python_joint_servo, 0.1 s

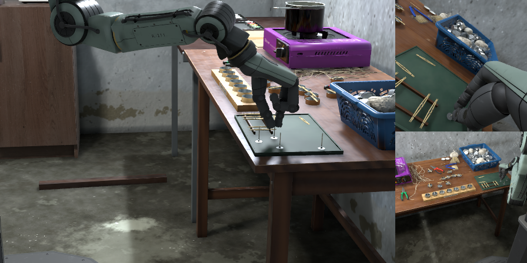R joints 37 10 91 23 -65 -35, 579 -264 51, 8 -1 -100, 99 -10 8, 0, tips 19 45 149, 22 63 151, 8 53 88, -13 49 78. Torso joints 675. Camera 128 -1586 480, 19 93 -31, 98 -20 1
arm.servo_j([0.647, 0.167, 1.587, 0.394, -1.137, -0.603])
arm.gripper.move(0.000)
arm.move_thumb(0.019, 0.045, 0.149)
arm.move_index(0.022, 0.063, 0.151)
arm.move_middle(0.008, 0.053, 0.088)
arm.move_ring(-0.013, 0.049, 0.078)
torso.move(0.675)

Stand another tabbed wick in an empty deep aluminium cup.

arm.servo_j([0.647, 0.168, 1.611, 0.389, -1.160, -0.592])
arm.move_thumb(0.019, 0.048, 0.148)
arm.move_index(0.022, 0.062, 0.151)
